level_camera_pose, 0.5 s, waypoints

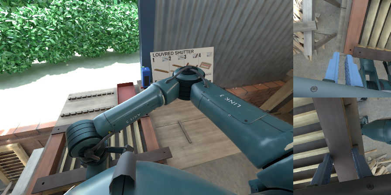R -131 429 108, 1 100 -1, 22 -1 -97, 39. L -415 288 86, 1 100 0, 99 -1 15, 13. Base. Head -9 43. Camera 494, 0 68 73, 100 0 0
R467607277501600499522499403039 L396572271501600500599499515013 B500500500 E500500

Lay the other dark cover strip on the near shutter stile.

R459610274500600499522499403030
